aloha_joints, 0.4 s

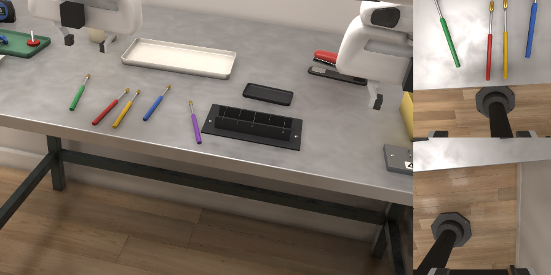R joints -1 -5 1 130 0 54 0, 566 -359 215, 1 0 -100, 0 -100 0, 57. L joints 12 18 6 107 -2 55 21, 657 172 167, 0 0 -100, 3 -100 0, 59. Camera -57 -245 516, 81 20 -56, 29 -95 8
[0.210, 0.319, 0.104, 1.867, -0.040, 0.958, 0.361, 0.73, -0.019, -0.088, 0.021, 2.272, 0.001, 0.949, 0.002, 0.71]

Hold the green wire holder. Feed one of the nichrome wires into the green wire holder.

[0.184, 0.442, 0.057, 1.875, -0.034, 0.827, 0.444, 0.27, 0.037, 0.062, 0.077, 2.211, -0.013, 0.792, 0.099, 0.21]
